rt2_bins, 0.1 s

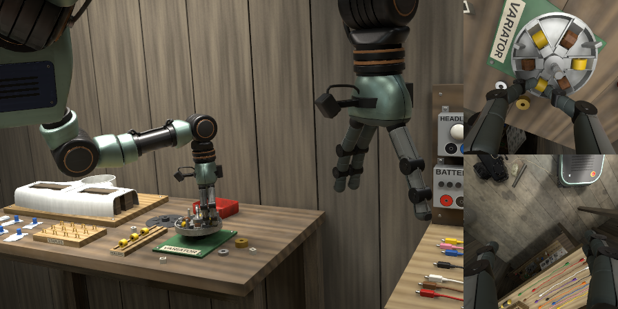R 447 -431 1121, 0 0 -100, 0 100 0, 126, tips 0 -75 146, 12 74 147, -12 74 147. L 492 331 870, 3 -4 -100, 43 90 -2, 23, tips 0 13 146, 12 -13 147, -12 -41 146. Base. Camera 28 -981 1323, 37 91 -21, 92 -39 -7

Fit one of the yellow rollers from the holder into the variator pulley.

0 128 128 128 128 128 128 0 128 128 128 128 128 128 128 128 128 128 128 128 128 128 128 238 128 128 128 128 128 128 128 128 128 128 128 128
